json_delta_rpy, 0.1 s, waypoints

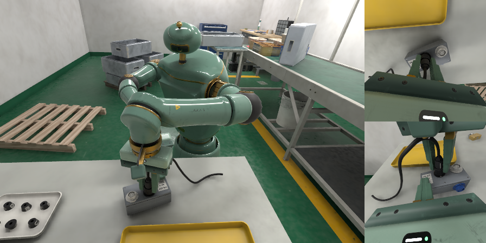R 591 356 59, 37 84 -40, 92 -40 -1, 0. L 644 373 71, 1 0 -100, 54 -84 0, 23. Camera 821 659 466, -61 -60 -52, -72 69 4

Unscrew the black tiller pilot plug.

{"right": {"position": {"x": -0.3, "y": 0.7, "z": -6.4}, "rotation": {"roll": -1.3, "pitch": 0.6, "yaw": -0.3}}, "left": {"position": {"x": -0.2, "y": -0.4, "z": -1.3}, "rotation": {"roll": -0.6, "pitch": 0.4, "yaw": 27.0}, "grip": 0.16}}
